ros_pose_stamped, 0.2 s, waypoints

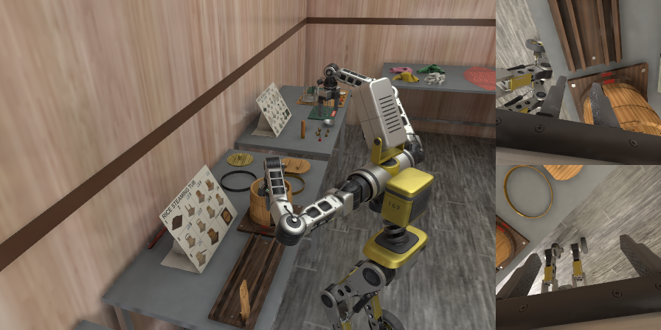R 516 -232 402, 0 0 -100, 0 -100 0, 110. L 287 374 214, 0 0 -100, 100 6 0, 34. Base. Camera -597 1200 1117, 68 -54 -50, -64 -77 -4
right_pose: {position: {x: 0.5160, y: -0.2320, z: 0.4020}, orientation: {x: -1.000, y: 0.000, z: 0.000, w: 0.001}}
right_gripper: {position: 0.1100}
left_pose: {position: {x: 0.2865, y: 0.3744, z: 0.2139}, orientation: {x: 0.686, y: 0.727, z: 0.002, w: 0.001}}
left_gripper: {position: 0.0341}
base: {forward: 0.0000, left: 0.0000, turn_left: 0.000}

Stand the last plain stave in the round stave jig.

right_pose: {position: {x: 0.5153, y: -0.2329, z: 0.4022}, orientation: {x: -1.000, y: 0.000, z: 0.000, w: 0.000}}
left_pose: {position: {x: 0.2017, y: 0.5174, z: 0.2147}, orientation: {x: 0.605, y: 0.796, z: 0.000, w: -0.004}}
base: {forward: -0.0007, left: -0.0001, turn_left: 0.000}
